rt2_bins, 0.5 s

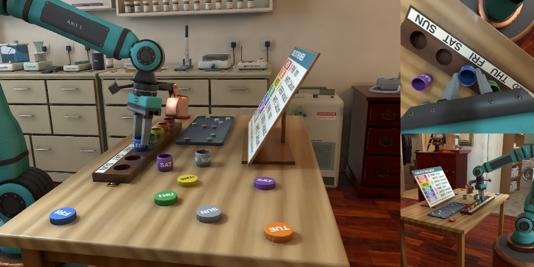R 420 -74 813, -15 -8 -99, -50 86 0, 37. Camera 489 -1068 1091, 9 96 -26, 99 -10 -3

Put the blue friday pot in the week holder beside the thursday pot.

0 128 128 121 128 128 128 254
